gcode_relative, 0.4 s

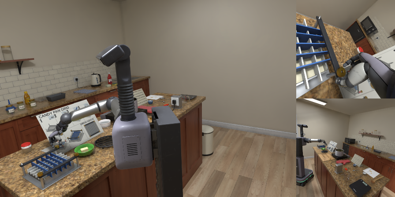R 527 -381 89, 0 0 -100, 97 -25 0, 25, tips 9 11 104, 13 60 105, 6 38 54, -8 36 49. Base. Camera 25 824 657, -8 -96 -26, -99 10 -8

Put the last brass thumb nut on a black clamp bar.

G91 G1 X0.2 Y0.0 Z3.7 A0.0 B0.0 C0.0 S24.3
M100 (thumb) 1.2 4.2 0.1
M100 (index) 0.3 -0.7 0.9
M100 (middle) -1.0 -0.9 5.5
M100 (ring) 0.1 -1.3 4.5
